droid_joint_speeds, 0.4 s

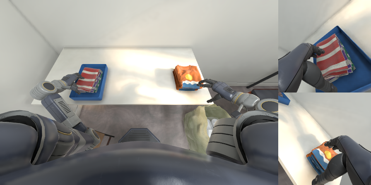R joints -54 -53 90 107 103 -64 -58, 353 -385 180, 32 19 -93, 81 45 38, 96, tips 15 -12 123, 21 102 125, 4 106 125, -12 106 122, -28 102 103. L joints 59 13 -17 107 33 -81 -35, 441 401 127, 17 1 -99, -99 0 -17, 96, tips 15 11 123, 21 -103 125, 4 -106 125, -13 -105 122, -28 -102 103. Torso joints 624. Base. Head 0 62. Camera 96 -1 666, 47 0 -88, 0 -100 0

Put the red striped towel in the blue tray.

[0.13, 0.03, -0.05, 0.10, -0.03, 0.01, 0.03, 0.00, 0.000, 0.000, 0.000, 0.000, 0.000, 0.000, 0.000, 0.000, 0.000, 0.000, 0.000, 0.000, 0.000, 0.000, 0.000, 0.06, -0.12, 0.06, 0.32, 0.07, -0.17, 0.01, 0.00, 0.000, 0.002, 0.001, 0.000, 0.000, 0.000, 0.000, 0.000, 0.000, 0.000, -0.003, 0.000, 0.000, 0.000, 0.000, 0.000, 0.000, 0.000, 0.000, 0.00, 0.00]
